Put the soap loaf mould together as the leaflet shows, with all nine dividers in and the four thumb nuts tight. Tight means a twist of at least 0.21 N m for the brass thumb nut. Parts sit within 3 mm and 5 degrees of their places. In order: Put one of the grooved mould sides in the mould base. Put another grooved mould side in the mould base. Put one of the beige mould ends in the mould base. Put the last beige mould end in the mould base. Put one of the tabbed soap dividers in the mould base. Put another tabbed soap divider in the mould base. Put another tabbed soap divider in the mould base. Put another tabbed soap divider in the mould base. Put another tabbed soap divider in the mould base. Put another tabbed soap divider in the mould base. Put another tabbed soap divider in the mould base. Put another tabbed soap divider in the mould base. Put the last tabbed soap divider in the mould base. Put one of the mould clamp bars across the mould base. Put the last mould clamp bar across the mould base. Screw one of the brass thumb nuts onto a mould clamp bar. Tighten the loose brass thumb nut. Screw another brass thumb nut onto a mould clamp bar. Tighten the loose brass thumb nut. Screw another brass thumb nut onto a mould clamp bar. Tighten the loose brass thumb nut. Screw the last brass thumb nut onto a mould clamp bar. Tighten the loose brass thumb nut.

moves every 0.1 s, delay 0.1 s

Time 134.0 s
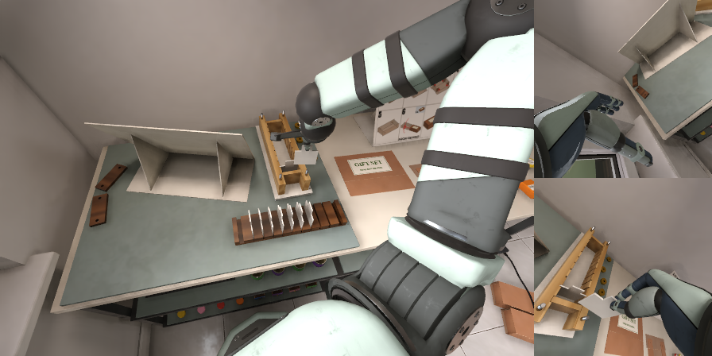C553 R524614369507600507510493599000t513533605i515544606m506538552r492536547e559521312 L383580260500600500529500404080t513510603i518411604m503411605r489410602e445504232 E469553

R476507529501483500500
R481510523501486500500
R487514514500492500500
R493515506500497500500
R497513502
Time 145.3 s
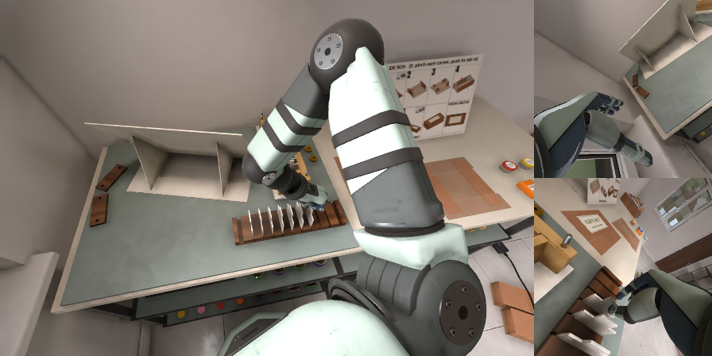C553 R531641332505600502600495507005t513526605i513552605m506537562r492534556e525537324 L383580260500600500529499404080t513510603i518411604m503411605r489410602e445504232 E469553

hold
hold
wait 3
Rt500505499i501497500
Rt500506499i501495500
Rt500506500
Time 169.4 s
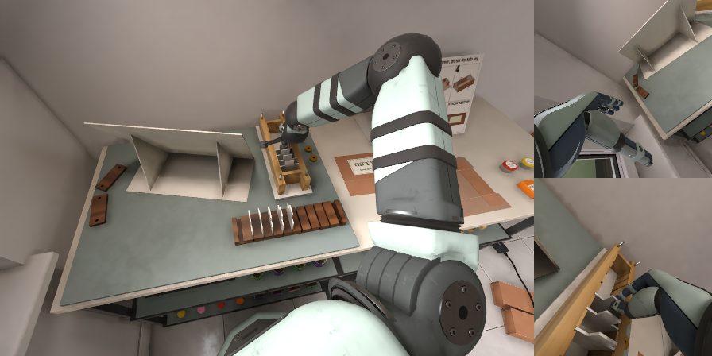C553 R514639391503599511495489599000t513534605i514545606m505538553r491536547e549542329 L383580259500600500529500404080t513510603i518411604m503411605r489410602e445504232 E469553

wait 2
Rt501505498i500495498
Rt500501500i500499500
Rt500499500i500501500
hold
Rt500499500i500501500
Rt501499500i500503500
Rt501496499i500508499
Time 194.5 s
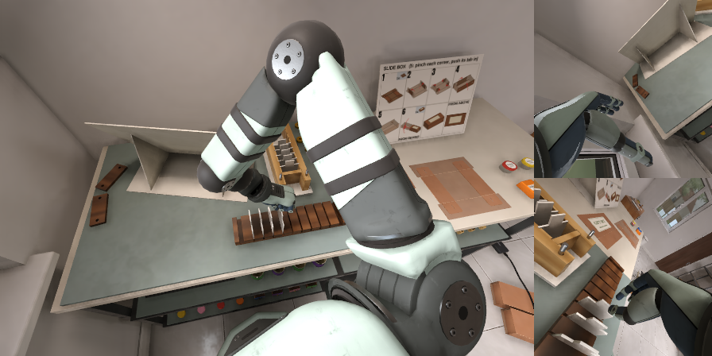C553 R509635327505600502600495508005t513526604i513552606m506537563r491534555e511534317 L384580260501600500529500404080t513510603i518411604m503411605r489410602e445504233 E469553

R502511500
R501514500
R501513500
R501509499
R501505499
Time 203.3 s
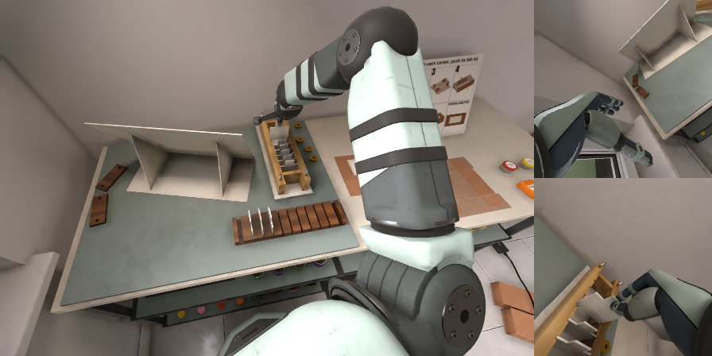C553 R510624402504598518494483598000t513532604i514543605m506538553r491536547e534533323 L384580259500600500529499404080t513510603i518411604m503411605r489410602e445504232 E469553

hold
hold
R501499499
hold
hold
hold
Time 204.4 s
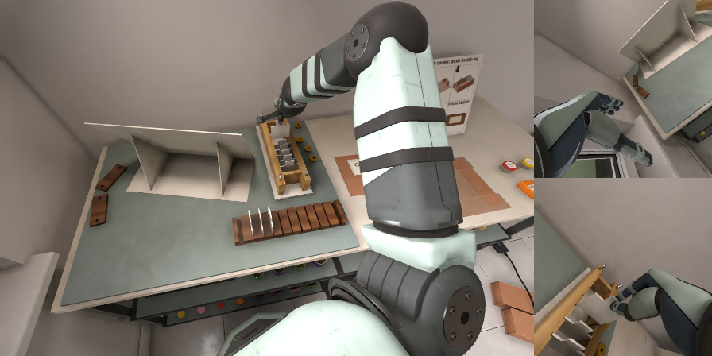C553 R510623403505598518486483597000t513532604i514543605m506538553r491536547e536532323 L384580259500600500529500404080t513510603i518411604m503411605r489410602e445504232 E469553

R500500499500499500500
hold
hold
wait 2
R501500499
R500502499
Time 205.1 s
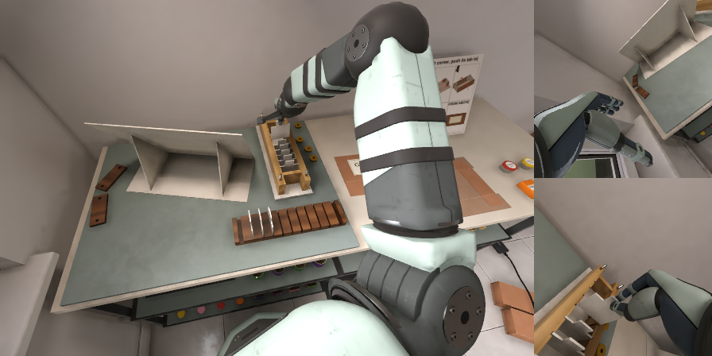C553 R510623403504598518485483597000t513532604i514543605m506538553r491536547e536532323 L384580259500600500529499404080t513510603i518411604m503411605r489410602e445504232 E469553

R500503499
R500503499
R499502498
R499501498
R499501498
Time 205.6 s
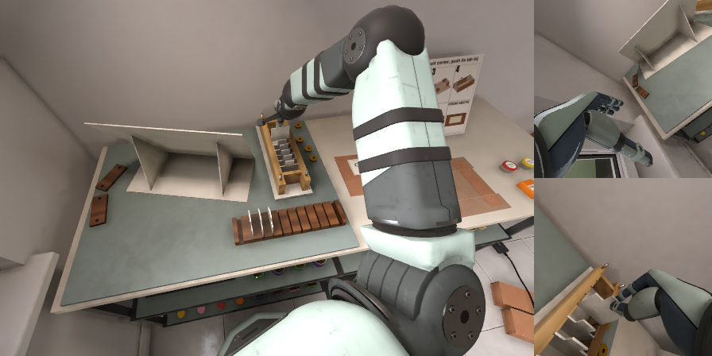C553 R510625402504598518485483597000t513532604i514543605m506538553r491536547e536533324 L384580259500600500529499404080t513510603i518411604m503411605r489410602e445504232 E469553

R500502499
R500503499
R501502499
R501501499
hold
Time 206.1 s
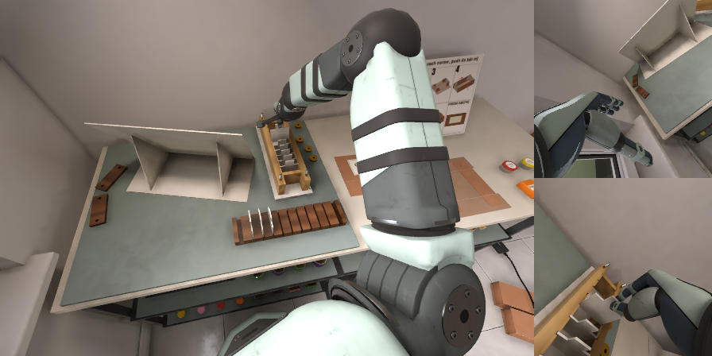C553 R510626402504598518485483597000t513532604i514543605m506538553r491536547e536534324 L384580259500600500529499404080t513510603i518411604m503411605r489410602e445504232 E469553

hold
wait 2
R501506499499501501500
R502514499499501502500
R502519500499500502500
R503520500499500502500
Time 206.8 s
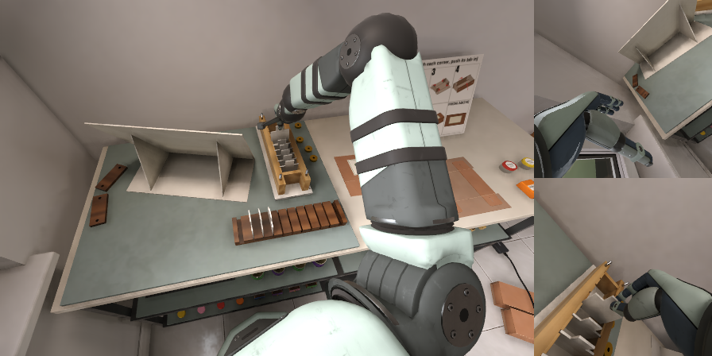C553 R510630403503599517486484598000t513532604i514543605m506538553r491536547e536537327 L384580259500600500529500404080t513510603i518411604m503411605r489410602e445504232 E469553

R502519499499500503500
R502517499499500503500
R502511499
R501505499t500509497
hold
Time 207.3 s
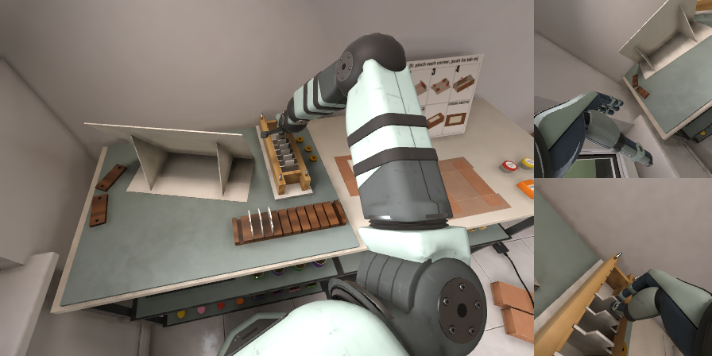C553 R511639403499599515486485598000t513532604i514543605m506538553r491536547e537543329 L384580259500600500529499404080t513510603i518411604m503411605r489410602e445504232 E469553

R500500499
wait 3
Rt501504499i501495499
Rt499500500i500499500
Rt500499500i500501500
hold
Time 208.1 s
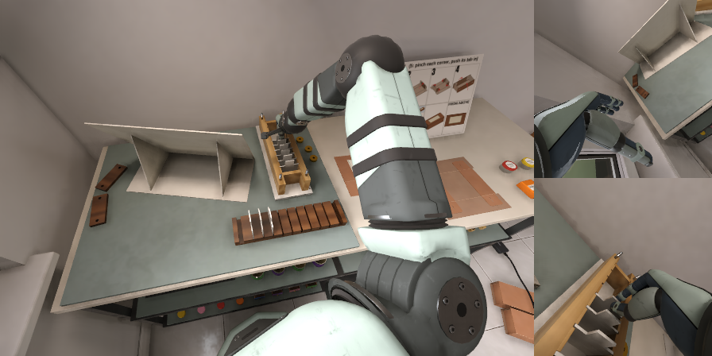C553 R511639403499599515486485598000t512531604i514544606m506538553r491536547e537543329 L384580259500600500529500404080t513510603i518411604m503411605r489410602e445504232 E469553

Rt500499500i500501500
Rt500499500i499503500
Rt500496500i499508500
Rt500494500i498512499m500499504r500499504
Ri499510498m500500505r500498505
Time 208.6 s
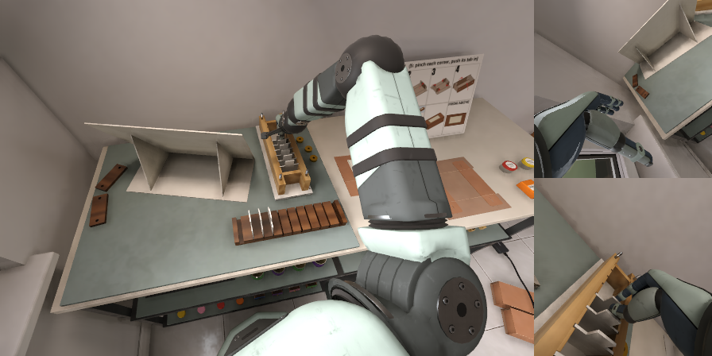C553 R511640403499599515486485598003t512527604i513548605m506537554r491536548e537543329 L384580259500600500529499404080t513510603i518411604m503411605r489410602e445504232 E469553

Rt500498500i499505500m500499504r500498506
Ri500500501m500498504r500499504
Rm500499504r500500503
hold
hold
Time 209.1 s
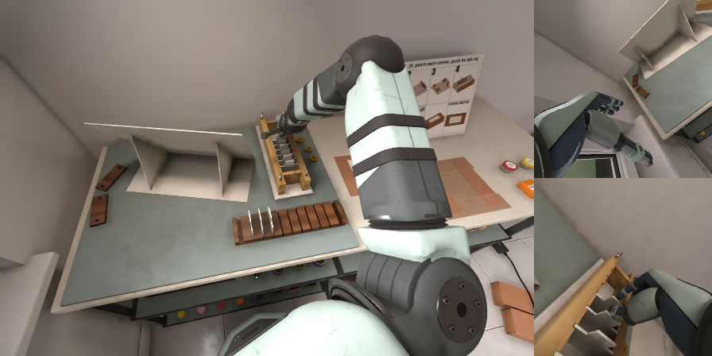C553 R511640403499599515486485598005t512526604i513552606m506536561r491534555e537543329 L384580259500600500529500404080t513510603i518411604m503411605r489410602e445504232 E469553

Rt501498501m499501501r500500501
Rm499501501
hold
Rm500500501
R501493496500501500500
R503483491500503500500t500498500
R508478481500508500500
R514478469500514500500t499500500
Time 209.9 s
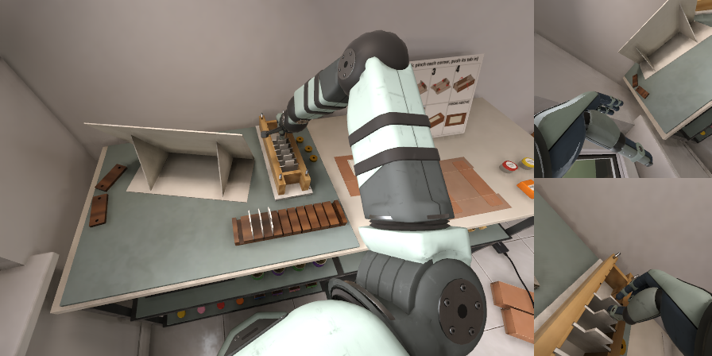C553 R512635400500599515490485598007t513525605i513552606m505536562r491534555e538537326 L384580259500600500529499404080t513510603i518411604m503411605r489410602e445503232 E469553

R517481460499518500500t500502500
R517483457499519500500
R515485455498519500500
R512487455498519500500
R509490456498520500500
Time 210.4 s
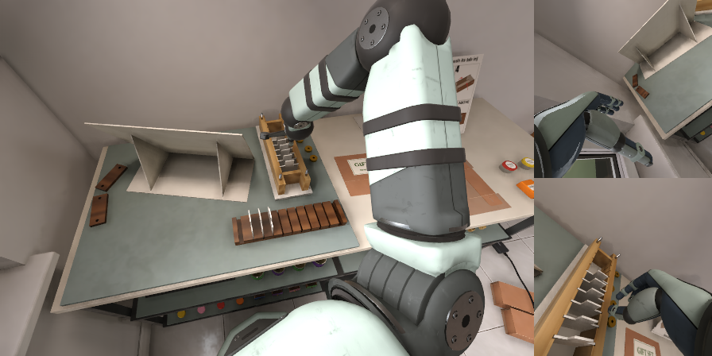C553 R520626380503599513521487597005t513526605i513552606m505536562r491534555e536524318 L383580260500600500529499404080t513510603i518411604m503411605r489410602e445504232 E469553

R505493459499520500500
R502495464499520500500
R499497467499520500500
R496499470499520500500
R494502471499520500500
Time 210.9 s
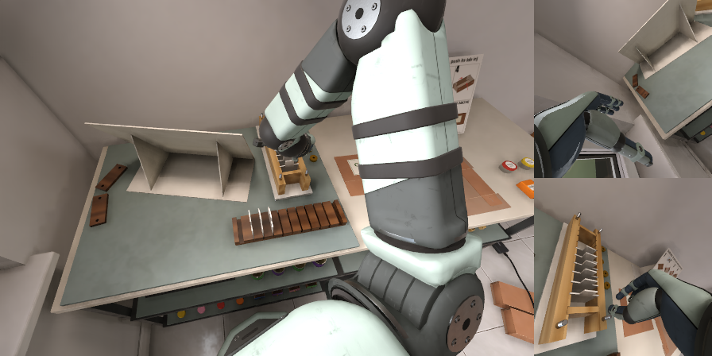C553 R522624360506599510554488584005t513526605i513552606m505536562r491534555e525521311 L383580260500600500529499404080t513510603i518411604m503411605r489410602e445504233 E469553

R492503471498519500500
R489504472499519501500
R487506474499519501500
R486508475499520501500
R485508476499519501500
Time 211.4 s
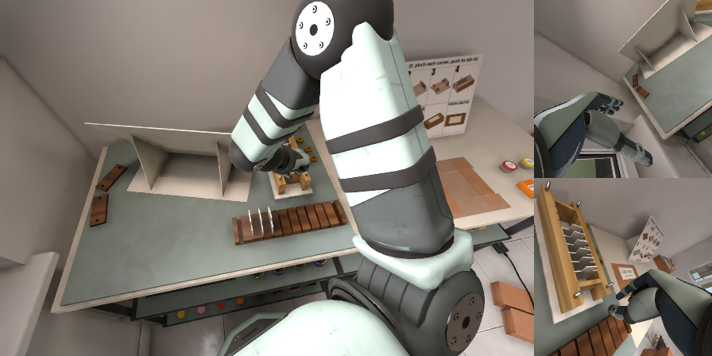C553 R515627345507600506582491557005t513526605i513552606m505536562r491534555e514524309 L384580260500600500529500404080t513510603i518411604m503411605r489410602e445504233 E469553

R484508476500519501500
R484508476500519501500
R485508476499519501500
R485508477499519501500
R485508477500519501500
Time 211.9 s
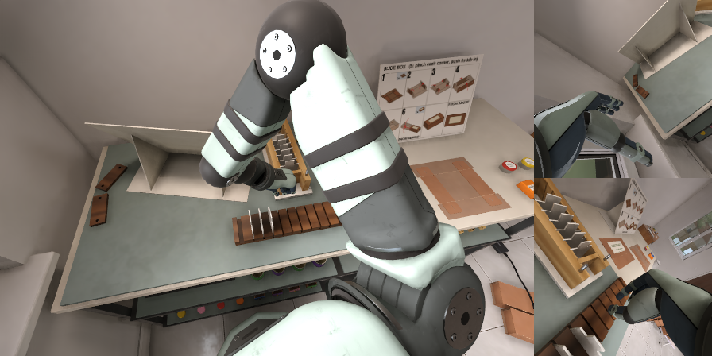C553 R507631332506600503597493525005t513526605i513552606m505536562r491534555e507529310 L384580260500600500529500404080t513510603i518411604m503411605r489410602e445504233 E469553

R487508480500516500500
R490508485500512500500
R495507491500507501500
hold
hold
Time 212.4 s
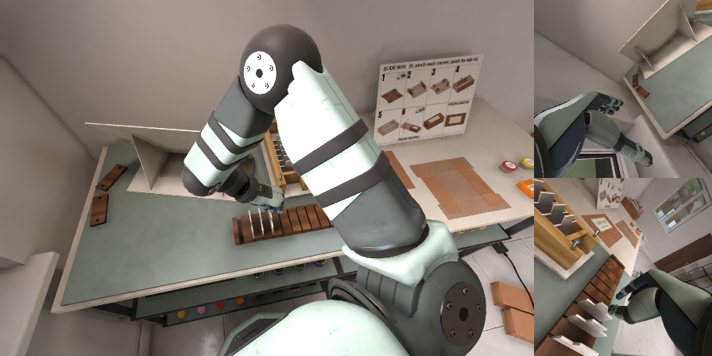C553 R502635326506600502600494506005t513526605i513552606m505536562r491534555e504534311 L384580260501600500529500404080t513510603i518411604m503411605r489410602e445504233 E469553

R501499499
hold
hold
R501500500
hold
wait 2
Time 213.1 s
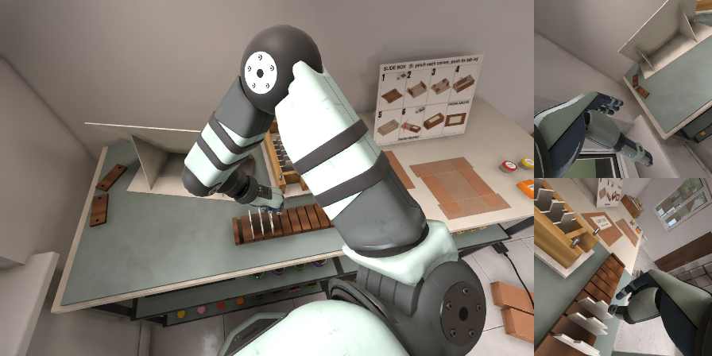C553 R502635326505600502600494507005t513526605i513552606m505536562r491534555e504533311 L384580260501600500529500404080t513510603i518411604m503411605r489410602e445504233 E469553

hold
R501505499500500498500
R500511499500500497500
R500515499
R500514500501500499500
R501509500
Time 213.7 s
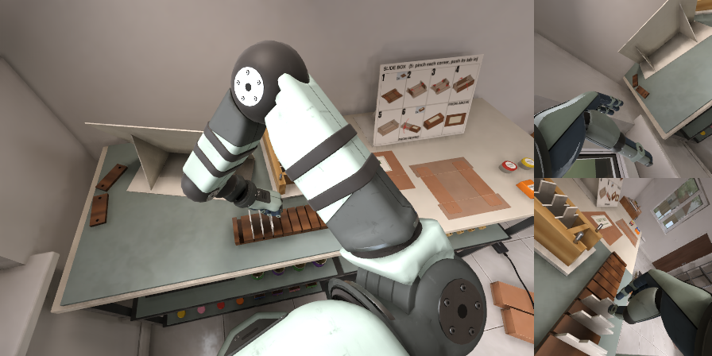C553 R502640325509600502599491507005t513526605i513552606m505536562r491534555e500539312 L384580260501600500529500404080t513510603i518411604m503411605r489410602e445504233 E469553

R502504500
R502502499
hold
hold
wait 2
Rt499504500i500496500
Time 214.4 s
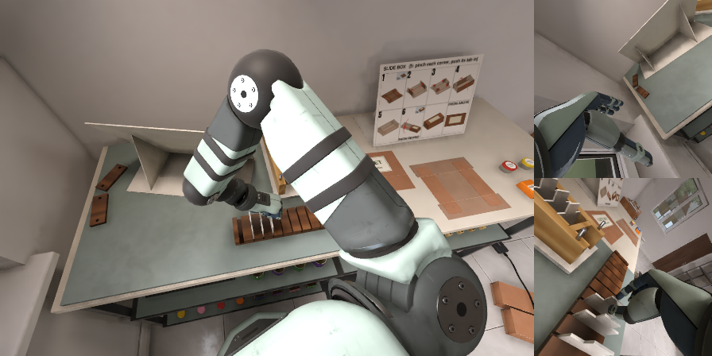C553 R502642325509600502599491507005t513526605i513552606m505536562r491534555e500540312 L384580260501600500529500404080t513510603i518411604m503411605r489410602e445504233 E469553

Rt500506500i501494500
Rt500506500i501494500
Rt500506500i501494500
Rt500506499i501494499
hold
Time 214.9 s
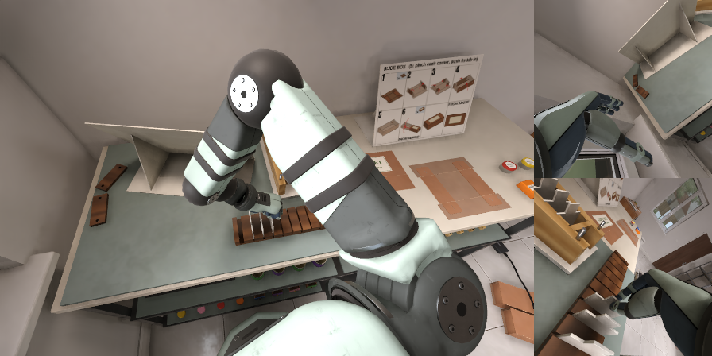C553 R502642326509600503599491507000t513533605i514546606m505536562r491534555e500540312 L384580260501600500529500404080t513510603i518411604m503411605r489410602e445504233 E469553

Rt501508496i501491496m500500498r500500498
Rt501510496i501490496m500500497
Rt501511496i501490496r500500497
Rm500500497
Rm500500497r500500498
Rr500500498
Rm500500497r500500498
R501492500
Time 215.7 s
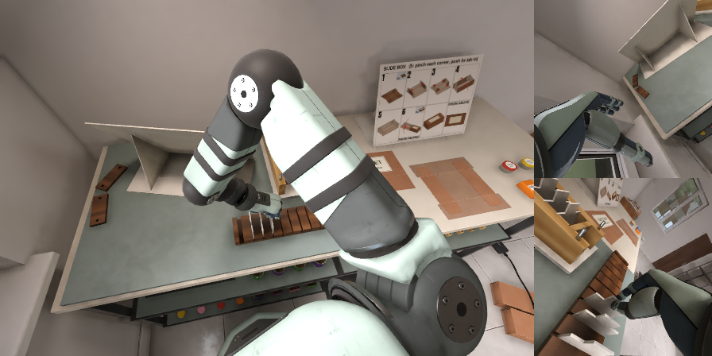C553 R502642325509600502599491507000t512534604i514545605m505537556r491534551e500540312 L384580260501600500529500404080t513510603i518411604m503411605r489410602e445504233 E469553

R501480500m500500498r500500498
R501469504500498500500m500500498r500501498e510479493
R502464511499493500500
R503464519499489500500
R504467527499485501500m500501499r500501498
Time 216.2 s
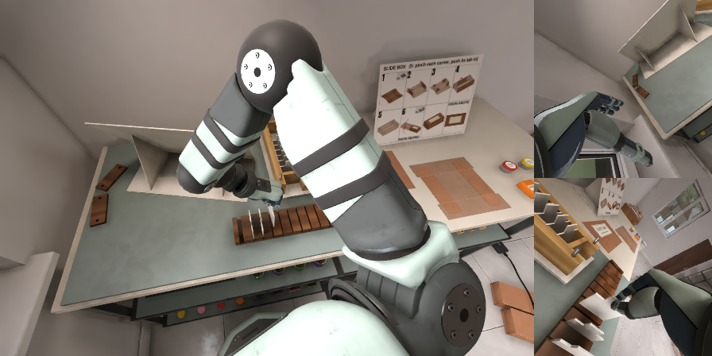C553 R502627330509600502598491515000t512534604i514545605m505537554r491535549e505529307 L384580260501600500529500404080t513510603i518411604m503411605r489410602e445504233 E469553

R505473532499482501500
R505477534499481500500
R505479537500481500500
R504483538500482500500
R504487536499482500500
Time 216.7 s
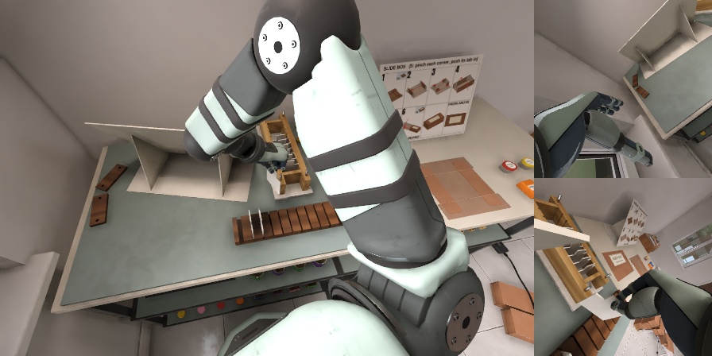C553 R504615349508600503588492547000t512534604i514545605m505538553r491536547e510521303 L384580260501600500529500404080t513510603i518411604m503411605r489410602e445504233 E469553

R504490534499481500500
R504493532500481500500
R505495531500482500500
R504497531500482500500
R504499531500481500500
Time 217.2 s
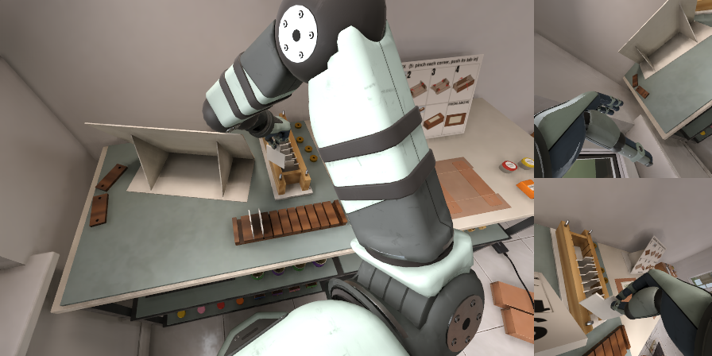C553 R506611366507600504568492573000t512534604i514545605m505538553r491536547e515520306 L384580260501600500529500404080t513510603i518411604m503411605r489410602e445504233 E469553

R504501532500481500500
R504502532500482500500
R504502532500482500500
R504503530500482500500
R504503530500481500500
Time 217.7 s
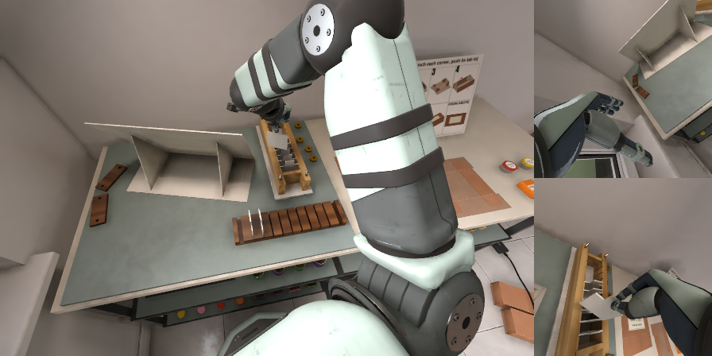C553 R507612384507600505539492592000t512534604i514545605m505538553r491536547e521522312 L384580259500600500529500404080t513510603i518411604m503411605r489410602e445504232 E469553

R503503531500481499500
R503503531500482499500
R503503531500482500500
R504504530501482500500
R504506528501482500500
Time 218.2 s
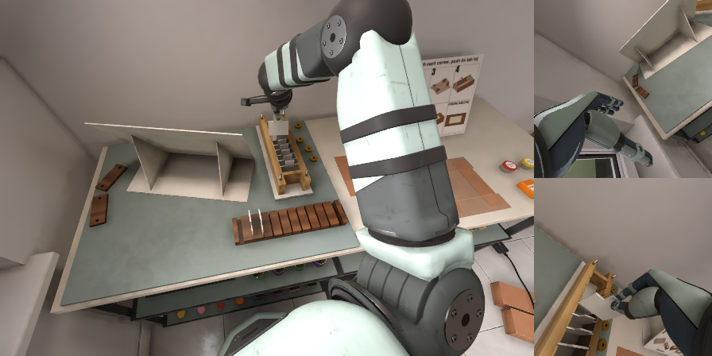C553 R509615401507600507507492599000t512534604i514545605m505538553r491536547e528528319 L384580259500600500529500404080t513510603i518411604m503411605r489410602e445504232 E469553

R503509523500486500500
R502513515500492500500
R501515508
R500513502501499500500
R500508499
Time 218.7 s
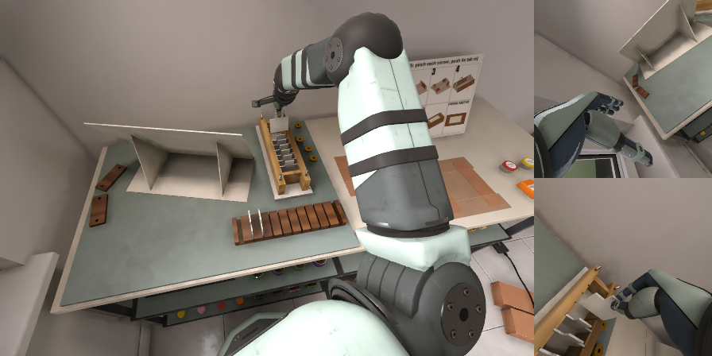C553 R509622408506599508492492599000t512534604i514545605m505538553r491536547e530536324 L384580259500600500529499404080t513510603i518411604m503411605r489410602e445504232 E469553

R500503498
hold
hold
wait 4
Rt503510497r500501500
hold
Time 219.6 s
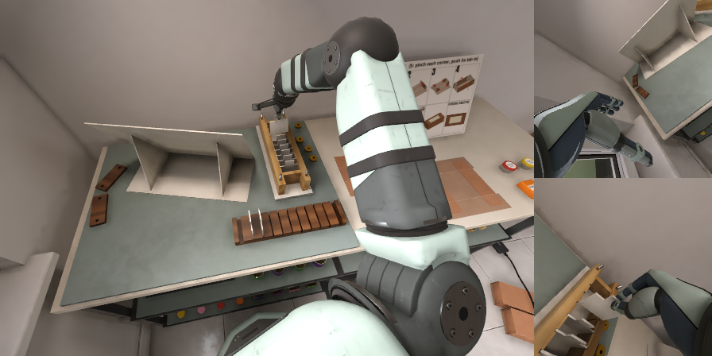C553 R509622409506599508492492599000t512534604i514545605m505538553r491536547e530536325 L384580259500600500529499404080t513510603i518411604m503411605r489410602e445504232 E469553

hold
hold
R500499498501500500500
R500499498503500501500
R500500498
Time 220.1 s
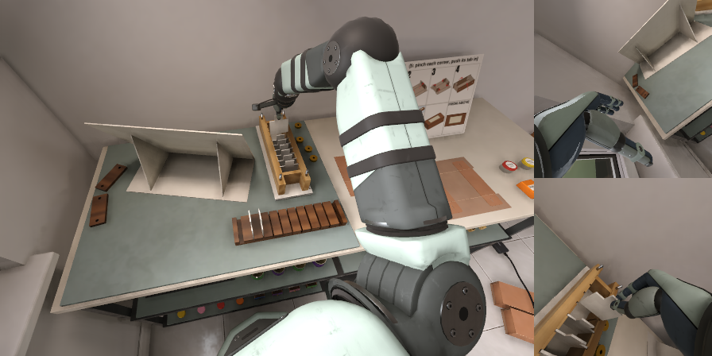C553 R509622408506599509492491599000t513534605i514545605m505538553r491537547e530536325 L384580259500600500529499404080t513510603i518411604m503411605r489410602e445504232 E469553

R500502498
hold
hold
hold
hold
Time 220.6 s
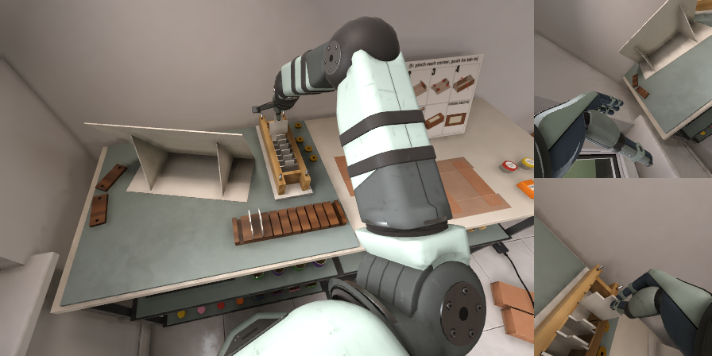C553 R509623408505599511492490599000t513534605i514545605m505538553r491537547e530536325 L384580259500600500529499404080t513510603i518411604m503411605r489410602e445504232 E469553

hold
R501499499500498499500
R501499499500496499500
R501500499499496499500
R501502498
R500503498t501510496
R499502498
